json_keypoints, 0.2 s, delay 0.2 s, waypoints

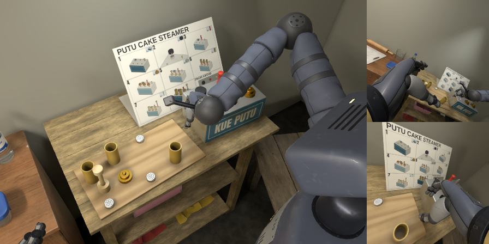R 497 -222 160, 29 0 -96, 49 -86 15, 57, tips 15 11 124, 24 83 125, 6 83 125, -10 40 66, -21 39 59. L 349 292 401, 22 -92 -32, -97 -18 -16, 96, tips 15 12 123, 21 -106 124, 4 -106 125, -13 -107 122, -28 -104 102. Camera 133 315 859, 38 -54 -75, -80 -59 2
{"right": {"points": [461.8, -222.1, 274.9, 477.8, -188.7, 154.4, 515.4, -255.4, 165.8], "thumb": [14.6, 10.6, 124.0], "index": [23.8, 82.8, 125.4], "middle": [6.2, 83.0, 125.3], "ring": [-10.1, 40.0, 65.7], "little": [-21.3, 39.1, 59.1]}, "left": {"points": [322.5, 402.0, 439.4, 293.1, 281.0, 391.8, 405.7, 302.1, 409.8], "thumb": [15.0, 12.0, 123.1], "index": [21.1, -105.7, 124.2], "middle": [4.0, -106.2, 125.3], "ring": [-12.6, -106.9, 121.5], "little": [-28.2, -104.4, 102.2]}}

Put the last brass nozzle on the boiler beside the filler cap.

{"right": {"points": [476.9, -178.2, 263.0, 486.2, -146.9, 141.3, 539.3, -200.5, 155.8], "thumb": [14.8, 10.3, 124.0], "index": [23.6, 82.4, 125.4], "middle": [6.1, 82.6, 125.3], "ring": [-10.2, 39.9, 65.7], "little": [-20.8, 39.4, 59.1]}, "left": {"points": [322.4, 402.2, 438.8, 292.9, 281.2, 391.3, 405.6, 302.3, 409.3]}}
